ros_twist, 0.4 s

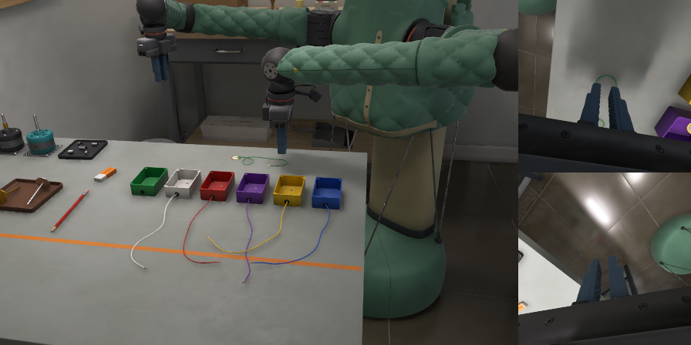R 703 -315 145, 0 0 -100, -98 -18 0, 12. L 628 155 43, 0 1 -100, 72 69 0, 13. Camera 1377 1035 569, -54 -71 -46, -78 62 -4

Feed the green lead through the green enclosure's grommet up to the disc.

right_twist: {linear: {x: 0.000, y: 0.000, z: 0.000}, angular: {x: 0.00, y: 0.00, z: 0.00}}
right_gripper: {position: 0.012}
left_twist: {linear: {x: 0.005, y: 0.003, z: -0.002}, angular: {x: 0.00, y: 0.01, z: -1.61}}
left_gripper: {position: 0.013}
